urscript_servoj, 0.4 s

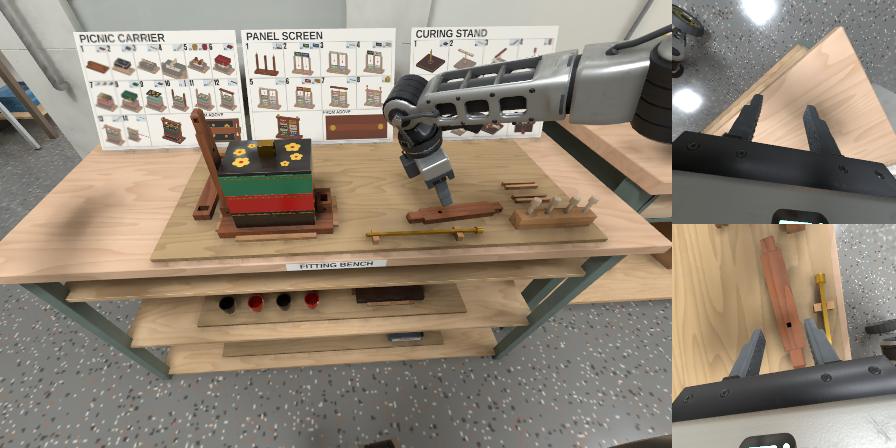R joints 100 32 -117 80 -98 92 -40, 519 -298 87, -1 -50 -87, -100 6 -2, 50. L joints 87 56 -81 54 -95 95 -62, 518 490 133, 0 0 -100, 87 50 0, 52. Torso joints 373. Base. Head -10 46. Camera 119 -14 447, 68 -12 -72, -17 -98 0
servoj([1.7372, 0.5665, -2.0417, 1.3880, -1.7150, 1.6048, -0.6931]) # right
rq_move(140) # right
servoj([1.5221, 0.9786, -1.4130, 0.9438, -1.6623, 1.6532, -1.0860]) # left
rq_move(135) # left
set_torso([0.373])
set_base([0.000, 0.000, 0.0000])
set_head([-0.1751, 0.8032])

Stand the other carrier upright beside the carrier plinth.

servoj([1.7093, 0.5057, -2.1219, 1.3681, -1.8054, 1.6461, -0.7026]) # right
set_base([0.000, 0.000, -0.0002])
set_head([-0.1763, 0.8035])
